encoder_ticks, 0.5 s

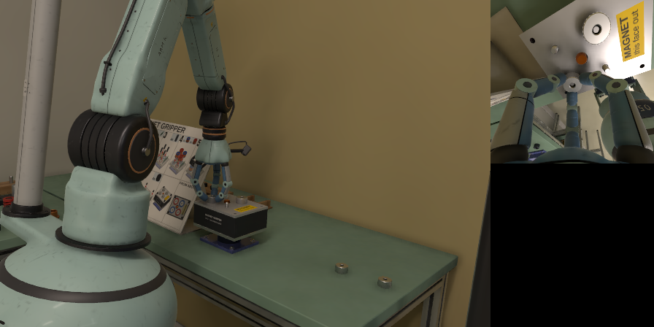R joints -20 13 128 -5 31 169, 336 130 125, 1 1 -100, -82 -57 -2, 23, tips 0 -19 147, 17 10 146, -17 10 146. Torso joints 268. Base. Camera -478 -728 472, 72 66 -22, 68 -73 5
1819,2194,3499,1990,2401,3976,23,0,-19,147,17,10,146,-17,10,146,268,0,0,2048

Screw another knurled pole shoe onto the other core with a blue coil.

1819,2194,3498,1990,2402,3935,30,0,-24,147,21,12,147,-21,12,147,268,0,0,2048
